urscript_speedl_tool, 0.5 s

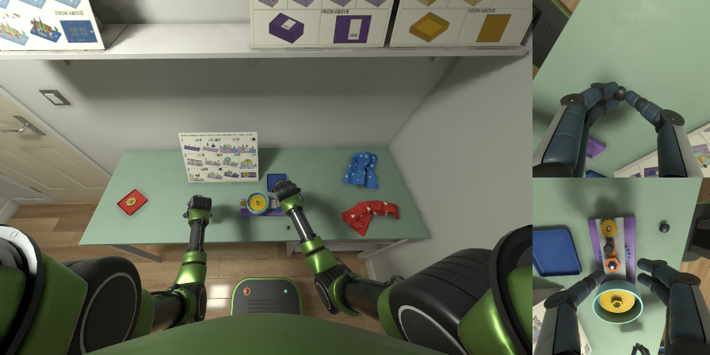R 69 868 418, -1 100 1, 5 1 -100, 44, tips 0 -31 146, 12 30 146, -12 30 146. L -310 931 371, 0 100 0, -65 0 76, 7, tips 0 13 145, 12 -13 147, -12 -9 146. Base. Head 0 57. Camera 1795, 0 84 54, 100 0 0

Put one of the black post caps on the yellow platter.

speedl(in_tool([0.065, 0.157, 0.145, 0.00, 0.00, 0.06]), a=5) # right
rq_move(166) # right
set_thumb([0.000, 0.000, 0.000]) # right
set_index([0.000, 0.000, 0.000]) # right
set_middle([0.000, 0.000, 0.000]) # right
speedl(in_tool([-0.199, -0.103, -0.062, 0.00, -0.01, -0.02]), a=5) # left
rq_move(255) # left
set_thumb([0.000, -0.004, -0.004]) # left
set_index([0.000, 0.004, -0.002]) # left
set_middle([0.000, 0.004, -0.002]) # left
set_base([0.000, 0.000, 0.000])
set_head([0.00, 0.00])
